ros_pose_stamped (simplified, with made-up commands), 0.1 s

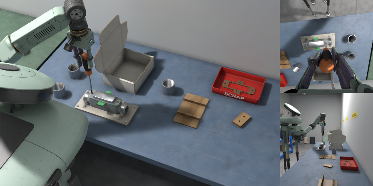R 572 73 241, 0 0 -100, 10 99 0, 31. Base. Camera -342 -640 1249, 61 32 -72, 43 -90 -5
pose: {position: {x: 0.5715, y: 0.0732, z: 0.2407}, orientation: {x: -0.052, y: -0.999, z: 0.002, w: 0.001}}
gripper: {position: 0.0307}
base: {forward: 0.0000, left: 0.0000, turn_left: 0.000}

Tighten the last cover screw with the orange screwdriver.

pose: {position: {x: 0.5705, y: 0.0742, z: 0.2417}, orientation: {x: 0.182, y: -0.983, z: 0.002, w: 0.001}}
gripper: {position: 0.0002}
base: {forward: 0.0000, left: 0.0001, turn_left: 0.000}
